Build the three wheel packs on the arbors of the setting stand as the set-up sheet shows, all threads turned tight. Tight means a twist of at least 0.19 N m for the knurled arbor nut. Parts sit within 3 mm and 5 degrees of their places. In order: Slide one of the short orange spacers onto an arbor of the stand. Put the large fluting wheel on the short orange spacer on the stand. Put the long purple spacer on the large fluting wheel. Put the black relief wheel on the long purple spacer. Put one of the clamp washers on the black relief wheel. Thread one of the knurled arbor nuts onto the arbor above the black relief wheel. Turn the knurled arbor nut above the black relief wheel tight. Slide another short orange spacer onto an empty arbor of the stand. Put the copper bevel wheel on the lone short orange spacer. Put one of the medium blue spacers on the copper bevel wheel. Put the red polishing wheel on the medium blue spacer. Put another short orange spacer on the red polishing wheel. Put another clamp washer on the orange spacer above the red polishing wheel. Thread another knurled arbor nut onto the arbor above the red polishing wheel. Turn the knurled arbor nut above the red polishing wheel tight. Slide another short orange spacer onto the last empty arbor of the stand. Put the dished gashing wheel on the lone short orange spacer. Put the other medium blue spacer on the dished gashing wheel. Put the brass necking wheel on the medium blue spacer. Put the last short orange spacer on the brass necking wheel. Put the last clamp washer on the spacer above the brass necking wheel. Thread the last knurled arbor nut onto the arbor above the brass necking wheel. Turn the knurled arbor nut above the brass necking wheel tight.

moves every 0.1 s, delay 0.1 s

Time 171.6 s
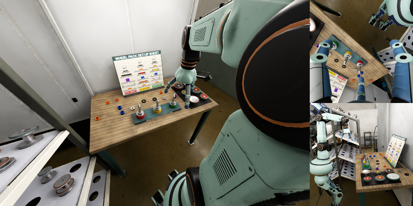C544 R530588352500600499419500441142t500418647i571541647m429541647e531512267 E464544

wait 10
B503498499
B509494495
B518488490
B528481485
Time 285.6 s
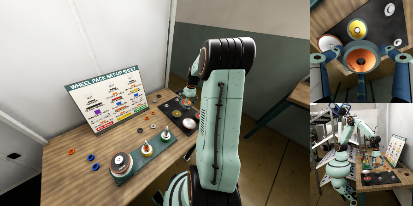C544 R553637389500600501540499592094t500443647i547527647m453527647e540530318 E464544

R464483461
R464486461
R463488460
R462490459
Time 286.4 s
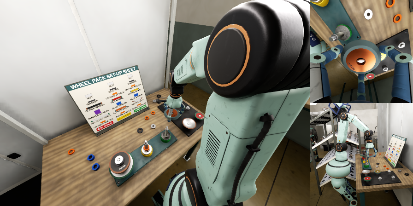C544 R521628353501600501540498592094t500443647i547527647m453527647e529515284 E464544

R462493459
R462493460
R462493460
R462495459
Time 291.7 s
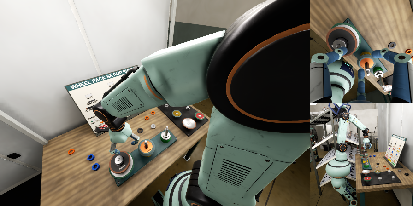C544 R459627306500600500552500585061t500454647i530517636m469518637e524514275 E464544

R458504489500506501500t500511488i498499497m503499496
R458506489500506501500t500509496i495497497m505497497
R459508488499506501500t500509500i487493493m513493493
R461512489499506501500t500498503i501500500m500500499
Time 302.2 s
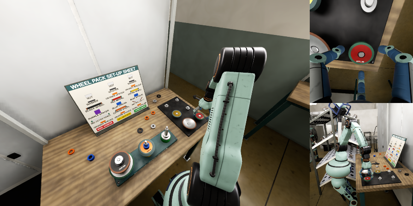C544 R585657380500600500597500524091t500446647i547527646m454527646e555537323 E464544

hold
R500506500t500505500i495498500m505497500
R500512500
R500514500t500505500i495497500
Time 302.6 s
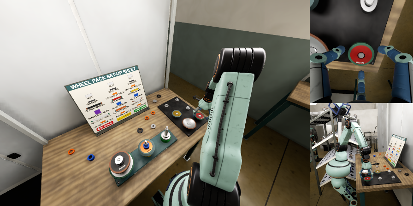C544 R585659380500600500597500524086t500449647i545526646m456525646e555537324 E464544

R500512500t500505500i496497500m504498500
R500507500t500505500i496497500m504497499
R500503500t500505499i496498499m504498499
Rt500505496i496498497m504498497
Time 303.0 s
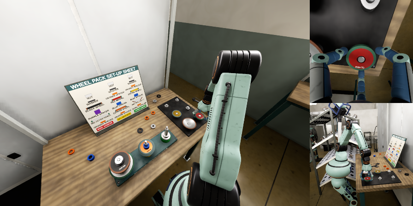C544 R585663380500600500597500524074t500455647i539523646m461522646e556540326 E464544

Rt500499500i494497494m504498496
Rt500503501i495497500m505497500
Rt500509500i490494501m511494500
Rt500516497i485492499m517491498
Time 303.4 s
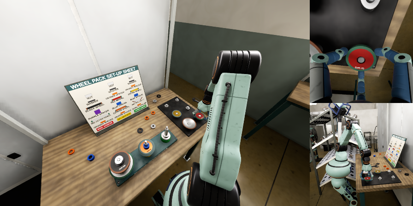C544 R585664380500600500597500524071t500456646i537521644m462521644e556540326 E464544

Rt500515497i483490497m518490496
Ri482490496
hold
R500498500
R500487500
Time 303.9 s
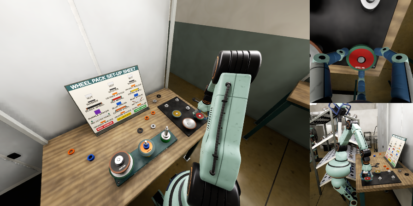C544 R585664380500600500597500524069t500457646i537521646m463521645e556540326 E464544

R498474498
R490464493
R481459488
R472461482500499500500
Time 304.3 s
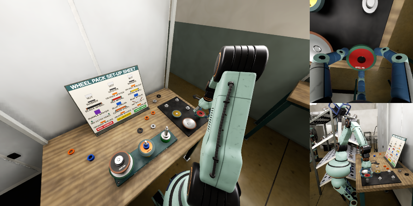C544 R583654379500600501597500524069t500457646i537521646m463521645e553534320 E464544

R465468477
R461474475499499500500
R459479473
R457483472
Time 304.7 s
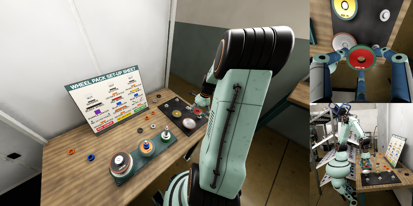C544 R569639370501600501597499525069t500457646i537521646m463521645e543523306 E464544

R456486472499499501500
R455489471i483490495m517489495
R455490471
R456491471500499501500
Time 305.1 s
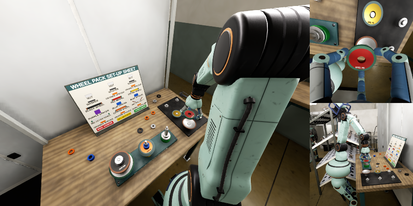C544 R550633357501600501597499526069t500457646i537521646m463521645e534517290 E464544

R455492471
R454492471499499501500
R455492471
R455492471499499501500
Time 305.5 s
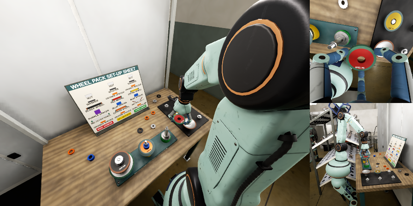C544 R531629344501600501596499527069t500457646i537521646m463521645e531513275 E464544

R455491471
R455491470
R455492471499499501500
R454494470
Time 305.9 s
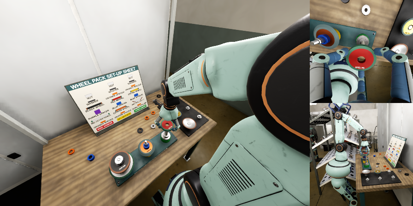C544 R512625331501600501596498528069t500457646i537521646m463521645e534512264 E464544

R454496470499499501500
R456503472
R460510474499499502500
R473516482
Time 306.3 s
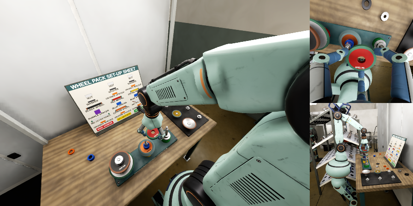C544 R492624319502600501596498530069t500457646i537521646m463521645e537512264 E464544

R486518491
R495511497
R498504499
hold
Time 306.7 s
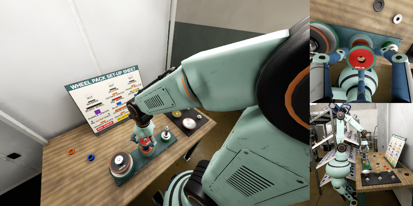C544 R485630314501600501595499530069t500457646i537521646m463521645e534512268 E464544

R500500500
R500501500
R501509499
R501517499
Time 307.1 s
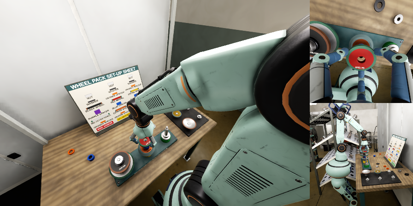C544 R485631314500600501595500530069t500457646i537521646m463521645e534512269 E464544

R501518499
R500515500
R500515500
R500515500
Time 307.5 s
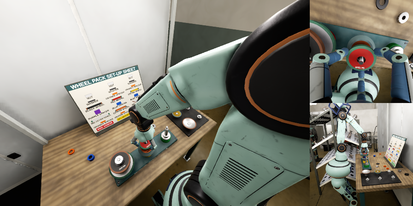C544 R485639313500600500595500530069t500457646i536521646m463521645e530513273 E464544

R500513500
R501510500
R501505500
hold
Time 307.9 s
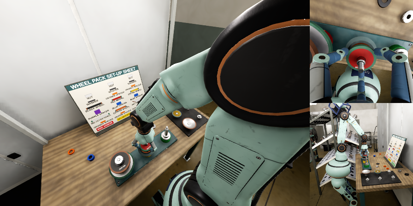C544 R485644313500600500595500530069t500457646i536521646m463521645e526514276 E464544

hold
Rt500511498i488492497m513492497
R500499500t500504499i496497499m504497499
R500498500t500499500i501501501m499501501
R500496500t500497500i502502501m497502501
R500488500t500495501i504502501m496502501
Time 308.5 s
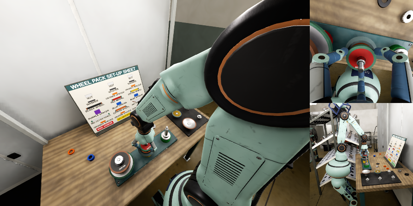C544 R485643313500600500595500530071t500456646i538521646m462521646e526514276 E464544

R500478500t500490500i508505500m492505500
R500469499t500493500i507504500
R500465500m496503500
R500471500
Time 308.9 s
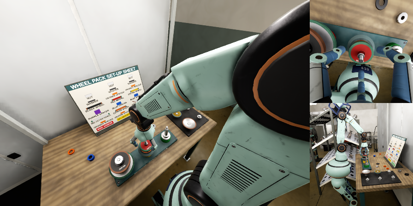C544 R485634313500600501595500530088t500447647i544526647m455526646e532513270 E464544

R500479500499500500500
R499489500
hold
hold
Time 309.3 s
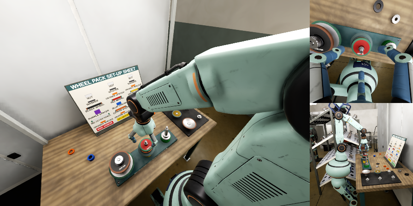C544 R485625313499600500595500530090t500447646i546526647m454527646e537512265 E464544

hold
hold
B500504500
B500511500
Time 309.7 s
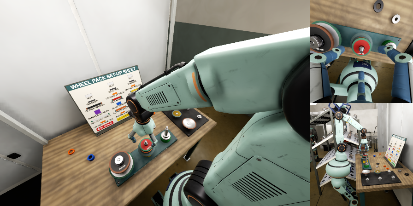C544 R485625313500600500595500530090t500447646i546526647m454527646e537512265 E464544

B499518500
B499524500
B499529500
R500500500 B499531500
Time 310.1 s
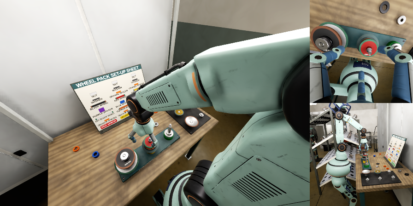C544 R485625313500600500595500530090t500447646i546526647m454527646e538512267 E464544

B499532500
B499530500
B499526500
B499522500
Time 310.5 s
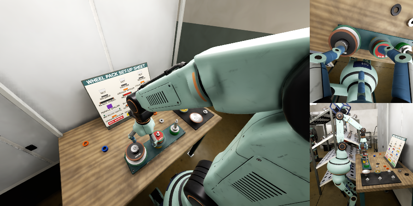C544 R485625313500600500595500530090t500447646i546526647m454527646e539512267 E464544

B500516500
B500509500
hold
hold
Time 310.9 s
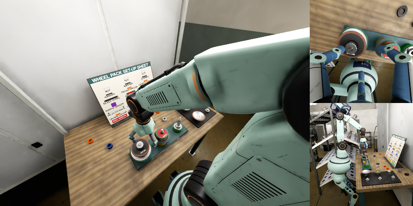C544 R485625313500600500595500530090t500447646i546526647m454527646e538512266 E464544

hold
hold
hold
hold
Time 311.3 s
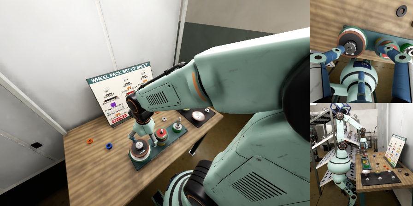C544 R485625313500600500595500530090t500447646i546526647m454527646e537512266 E464544

hold
R491495502t500506500i495497500m505497500
R480491504500499500500t500512497i490494497m511494497
R466499506500498500500t500512495i490494495m511494495
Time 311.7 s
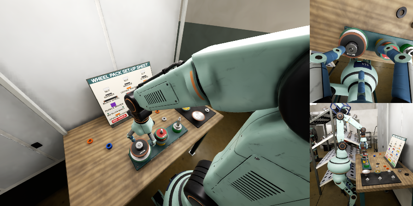C544 R482623314500600500595500530084t500450646i543525647m456525646e537512266 E464544

R457511508t500511492i490494491m510494492
R452518509500498500500t500510491i492496491m506496493
R452520509500498501500t500505494i496498494m504497494
R452521509500498501500i496498495m504498494
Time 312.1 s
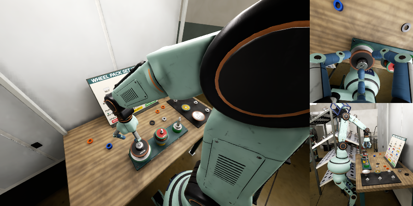C544 R464628317501600500594499533054t500466637i530517637m469518638e524514276 E464544

R453521509500498501500
R452522509
R452522509500498501500t500502498
R452521509t500503499m501499500
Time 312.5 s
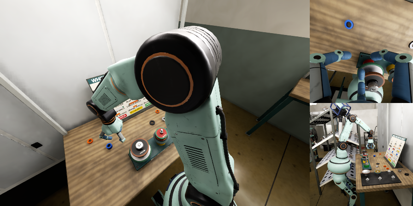C544 R443637321501600499593499536049t500466635i528516633m472516633e505522287 E464544

R453521509501498502500t500502501i495497498m505497498
R453521508t500499501i500500499m499500500
R453521509500498501500t500500498i501501500m499501500
R452521509500498501500
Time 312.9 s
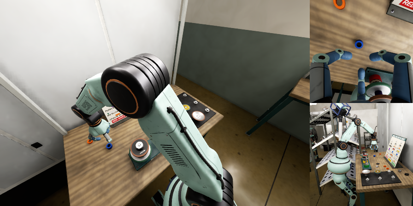C544 R422646325500600500592500538045t500467635i526515632m474515632e488533293 E464544

R452521509500498501500
R452521509
R453522510501498501500
R456525509501498501500
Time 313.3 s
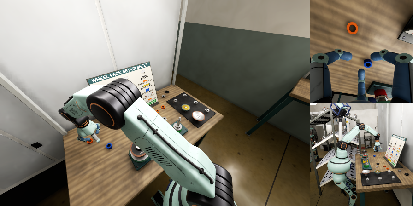C544 R401655329501600499591499541047t500468633i527516632m473516632e472550298 E464544

R462527508
R474525505500499502500
R486520503
R495511502501499501500
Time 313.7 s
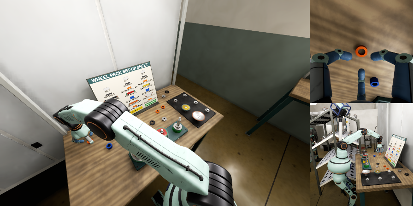C544 R387666331500600499591500543047t500468633i527516632m473516632e461569300 E464544

hold
hold
R500511502t500504500i496497500m504497500
R500520504500500501500
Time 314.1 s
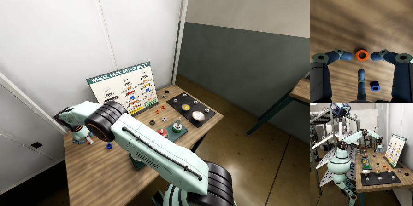C544 R386669332500600500590500543047t500468633i527516632m473516632e459572300 E464544

R500517503i496497500
R500508501t500506500i496498500m504498500
R500504500i496498500m504498500
Rt500504500i496498500m504498500
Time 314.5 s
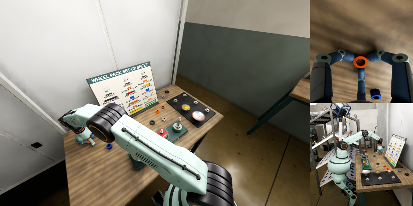C544 R386675333499600500590501543035t500475633i522513632m478513632e459575301 E464544

Rt500498500i496498500m500500501
Rt500500499i498499499m502499499
Rt500503498i496498497m505497497
Rt500504498i494497496m507497496
R500498499m506497497
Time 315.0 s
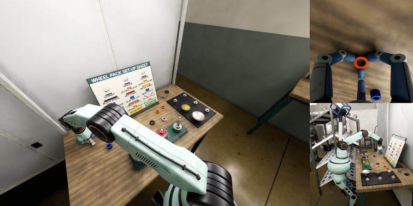C544 R386675333499600500590501543031t500476632i520511632m480512632e458575301 E464544

R504488500
R511476500
R525470500
R539471500
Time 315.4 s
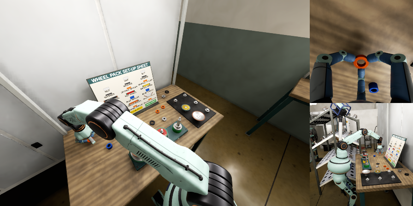C544 R390668332499600500590501543031t500476632i520511632m480511632e461570301 E464544

R548475500
R551480499
R552482499
R553483500
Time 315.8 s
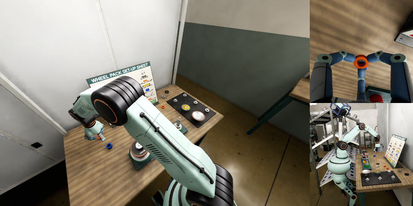C544 R411658332498600500590501543031t500476632i520511632m480511632e474549300 E464544

R553483500
R554483500
R553484500
R552484500
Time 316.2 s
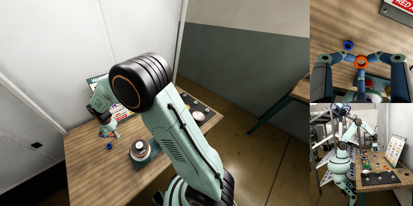C544 R434651332498600500590502543030t500476632i520511632m480511632e490534297 E464544

R552483500
R554483500
R553484500
R552484500
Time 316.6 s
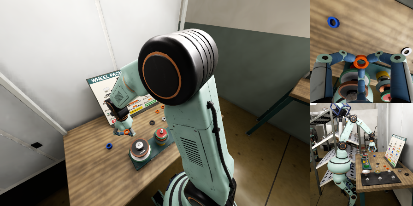C544 R457644332498600500590502543031t500476632i520511632m480511632e506523292 E464544

R553483500
R553483500
R553484500
R553484500
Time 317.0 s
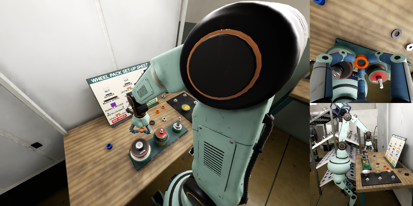C544 R481636331498600500590502543031t500476632i520511632m480511632e521516283 E464544

R552484500
R548488500
R537496501
R525503501
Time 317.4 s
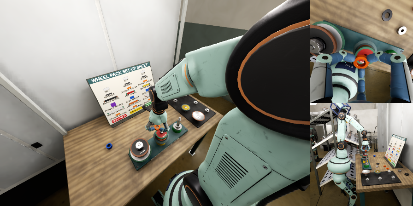C544 R502631331498600500590502543031t500476632i520511632m480511632e531513272 E464544

R512504501500500498500
R504502501
hold
hold
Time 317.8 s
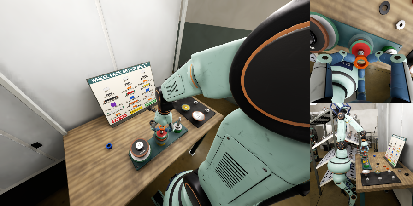C544 R507632331499600500590501543031t500476632i520511632m480511632e531513270 E464544

R499508500t500503498i495498498
R499516500
R500518500
R500516500
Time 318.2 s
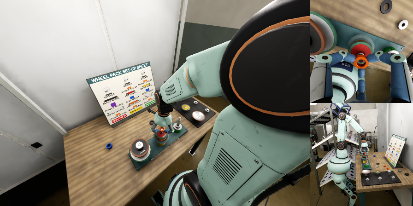C544 R507637331499600500590501543030t500476631i520511632m480511632e530513273 E464544

R500513500
R500510499
R500509499
R500509500
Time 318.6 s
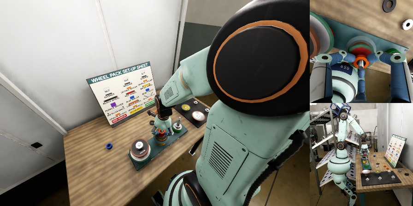C544 R507642331499600500590501543030t500476631i520511632m480511632e528514278 E464544

R500506500
hold
hold
R500499500t500502499i496499498m505499498
